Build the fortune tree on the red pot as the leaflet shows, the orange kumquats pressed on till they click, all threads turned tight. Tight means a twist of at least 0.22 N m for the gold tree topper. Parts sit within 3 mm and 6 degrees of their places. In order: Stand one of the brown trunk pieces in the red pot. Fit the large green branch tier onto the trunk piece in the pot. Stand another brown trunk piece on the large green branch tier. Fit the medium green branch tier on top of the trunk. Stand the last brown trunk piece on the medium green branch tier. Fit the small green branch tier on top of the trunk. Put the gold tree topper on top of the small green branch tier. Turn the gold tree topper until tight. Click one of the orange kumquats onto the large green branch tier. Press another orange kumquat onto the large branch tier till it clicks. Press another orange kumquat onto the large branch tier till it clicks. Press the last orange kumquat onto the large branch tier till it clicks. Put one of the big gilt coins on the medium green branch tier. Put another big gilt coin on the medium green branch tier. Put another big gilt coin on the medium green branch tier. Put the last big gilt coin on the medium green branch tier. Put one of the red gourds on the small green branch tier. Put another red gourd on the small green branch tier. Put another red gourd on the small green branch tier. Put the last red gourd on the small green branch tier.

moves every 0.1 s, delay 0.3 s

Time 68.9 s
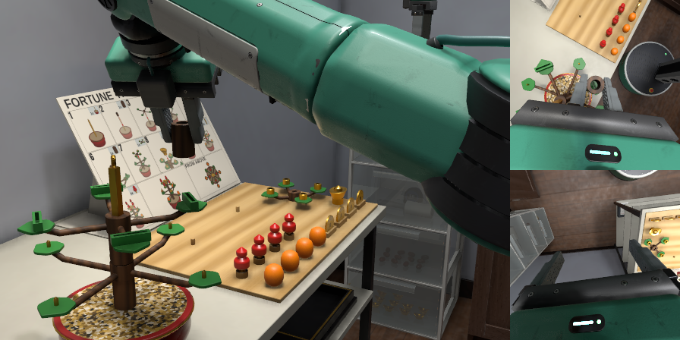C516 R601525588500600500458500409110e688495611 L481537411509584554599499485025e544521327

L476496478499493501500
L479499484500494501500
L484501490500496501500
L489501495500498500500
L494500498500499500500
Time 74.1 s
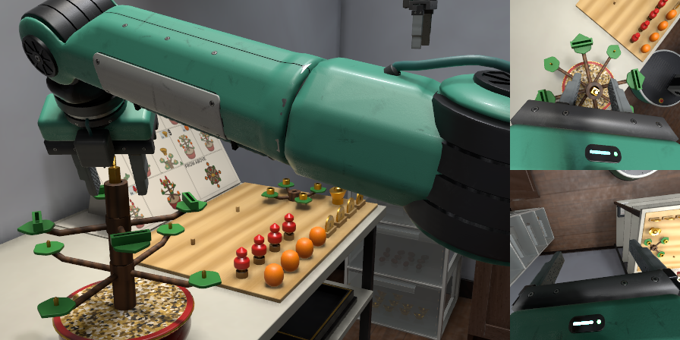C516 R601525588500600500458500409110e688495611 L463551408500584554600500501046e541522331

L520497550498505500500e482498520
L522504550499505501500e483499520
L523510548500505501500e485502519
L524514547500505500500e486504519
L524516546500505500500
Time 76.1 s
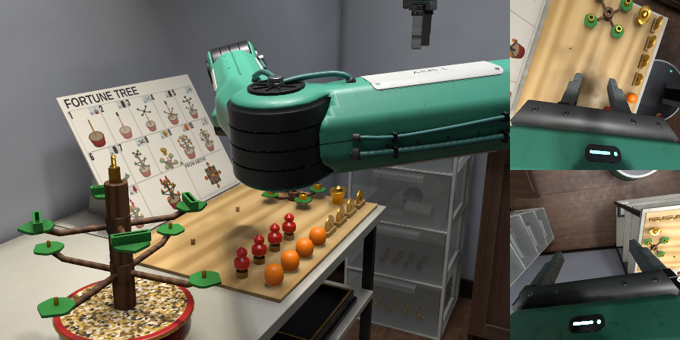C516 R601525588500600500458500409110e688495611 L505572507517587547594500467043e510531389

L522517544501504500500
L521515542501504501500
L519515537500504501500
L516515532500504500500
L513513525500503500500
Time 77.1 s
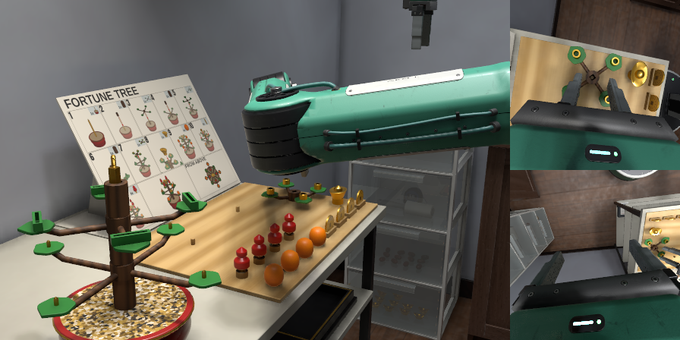C516 R601525588500600500458500409110e688495610 L524589547524587544588499453043e514540431

L500499499
hold
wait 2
L500499497
hold
hold
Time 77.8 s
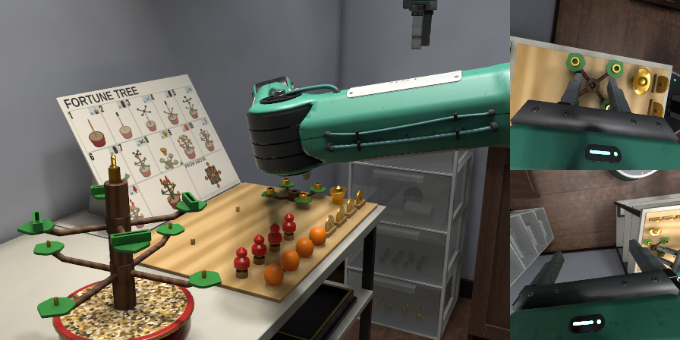C516 R601525588500600500458500409110e688495610 L525591551524587543588500452043e515541434

hold
L500509498
L500518498
L500521498
L500519498501499500500
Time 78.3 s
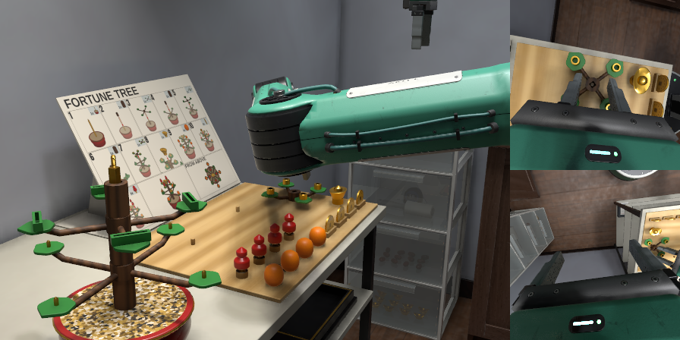C516 R601525588500600500458500409110e688495610 L525592551524587544588500452043e515541434

L500515498
L500511498
L500505499
hold
hold
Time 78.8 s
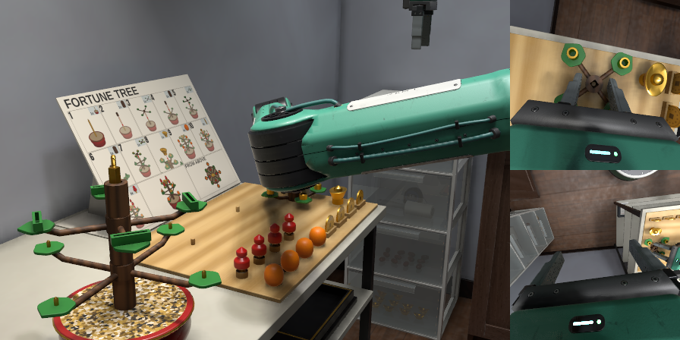C516 R601525588500600500458500409110e688495610 L525602550524587544588500453043e516546433

L501498499500500500460
L501498499500500500460
L500499499500500500461
hold
hold
hold
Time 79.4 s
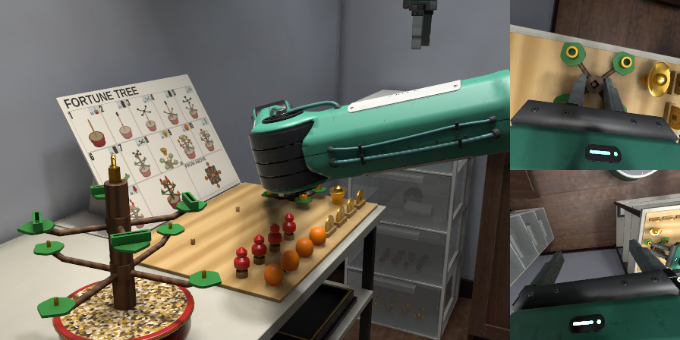C516 R601525588500600500458500409110e688495610 L525603550524587544588500453027e516547433

L501490499
L500481498
L495472492500499500500
L489469483500497500500
L482466472500495500500
L477466463500493500500
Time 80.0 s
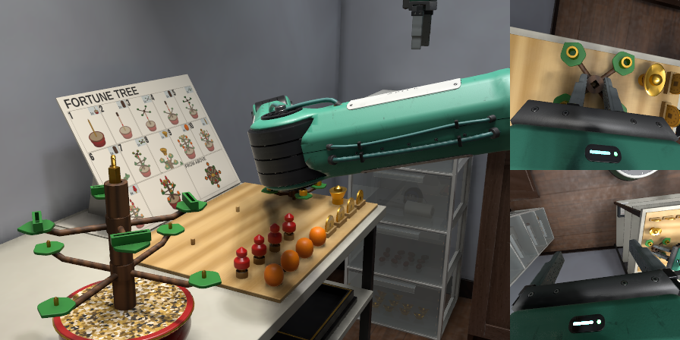C516 R601525588500600500458500409110e688495610 L525600550524587544588500453027e516545433

L476468457500492499500
L478471454500492499500
L480474452500492500500
L483476450500492500500e498486450
L485478448500492500500e501487449
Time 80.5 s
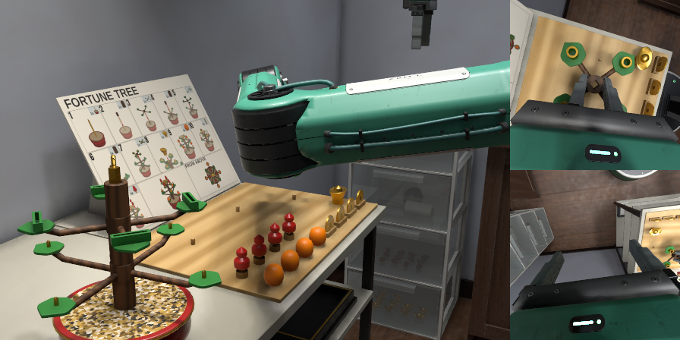C516 R601525588500600500458500409110e688495610 L515583535519587546593500462027e510536417

L486477448500492500500e503486452
L486478448500492500500
L485477448500492500500
L484476449499493499500
L483476449499492499500
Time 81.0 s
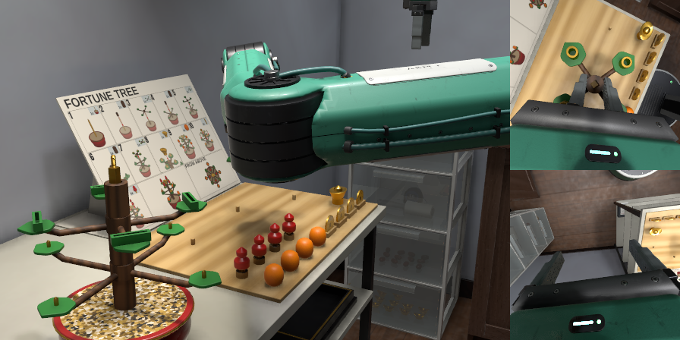C516 R601525588500600500458500409110e688496611 L506571512512586549597500475027e510529390

L483477450500492500500
L483477449500492500500
L483477449500492500500e518490463
L483476449500492500500e520490464
L484477449500492500500e521492466
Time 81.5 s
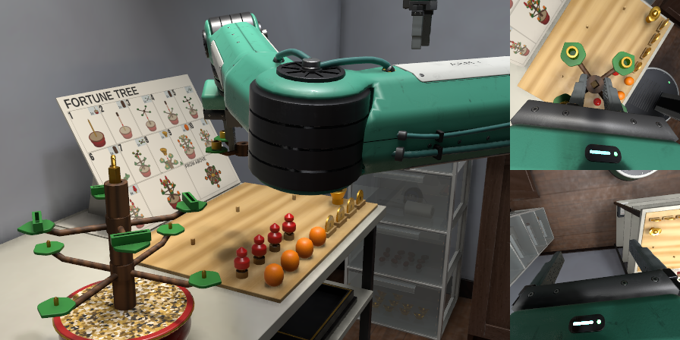C516 R601525588500600500458500409110e688496610 L497558482505586550600500491027e516524365

L484478449499492500500e521493469
L484476449499492500500
L484476449500492500500
L485476449500492500500
L484478449500492500500
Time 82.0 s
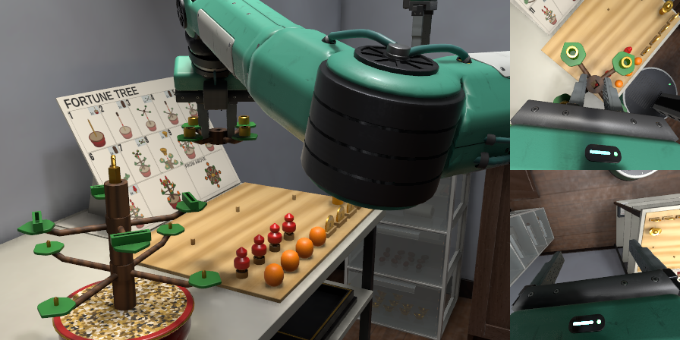C516 R601525588500600500458500409110e688496610 L489547458498586551600500505027e528520345

L483479449500492500500
L482482448499492500500
L482487448499492500500
L482493449500492500500
L483499453500493500500e516499487
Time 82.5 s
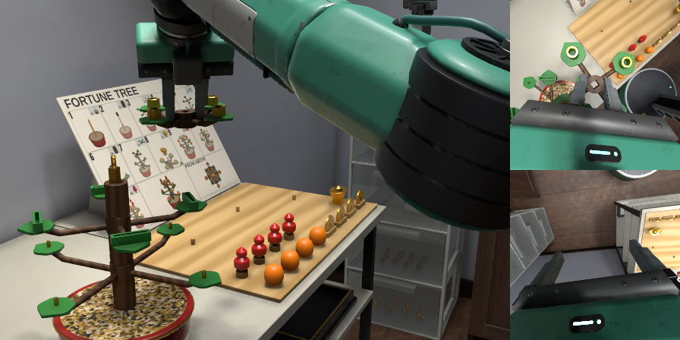C516 R601525588500600500458500409110e688496610 L480535431491586550598499520027e539518332

L485504459500494500500
L488507468499495501500
L490509475499496501500
L493508482500497500500
L496506488500498500500
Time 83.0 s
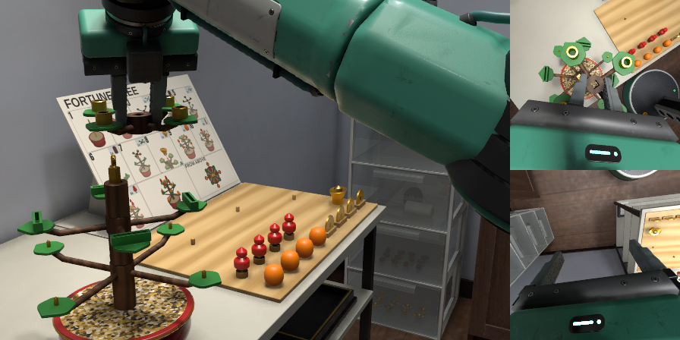C516 R601525588500600500458500409110e688495611 L469531402484586548594499534027e548518325

L499503494
hold
hold
hold
hold
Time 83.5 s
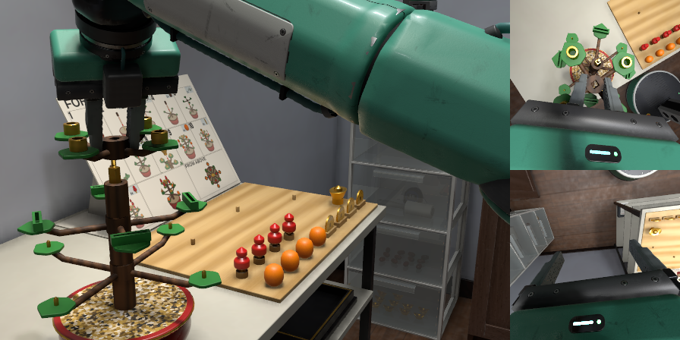C516 R601525588500600500458500409110e688495611 L466536393481587546592500538027e551519322

L502498501
L502498502
hold
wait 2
L499499508
L496499516500499500500
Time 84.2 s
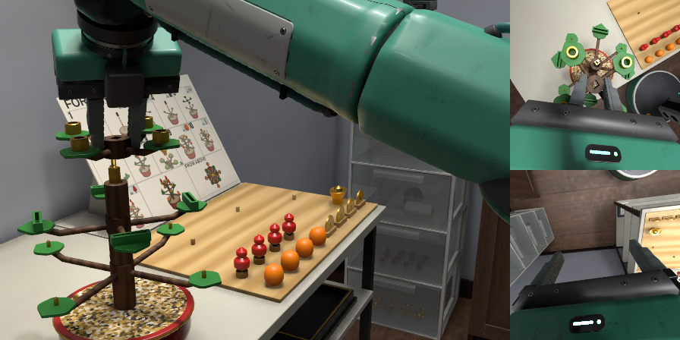C516 R601525588500600500458500409110e688495611 L466535394481587546592500538027e551519323

L494499519
L494500516
L496500512
L498500510
L499501507
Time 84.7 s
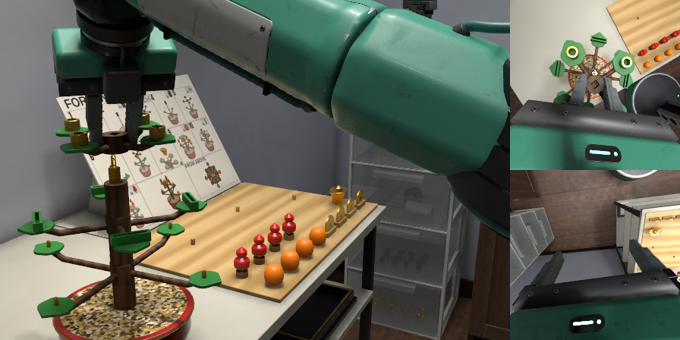C516 R601525588500600500458500409110e688495611 L464536400481587546592500539027e547519325

L500503503
L501507501
L501510500
L501510500
L501509500
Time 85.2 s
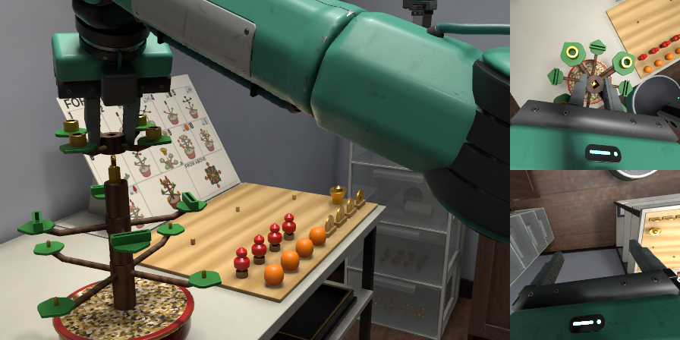C516 R601525588500600500458500409110e688495610 L462537404481587546592500539027e544519327

L502508500
L501506500
L501503500
hold
hold
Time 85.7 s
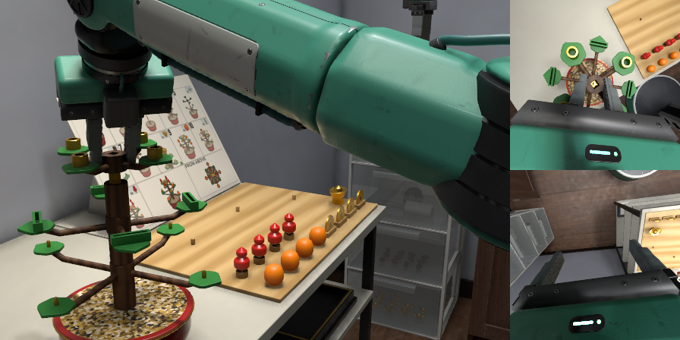C516 R601525588500600500458500409110e688495611 L462543404481587546592500539027e545520327

L502504499
L502508500
L501507500
hold
hold
L501500500500500500517
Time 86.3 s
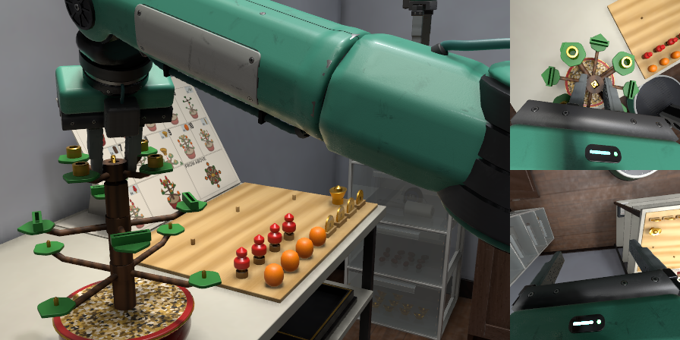C516 R601525588500600500458500409110e688495611 L462545404481587546592500539027e546521326

hold
hold
hold
hold
hold
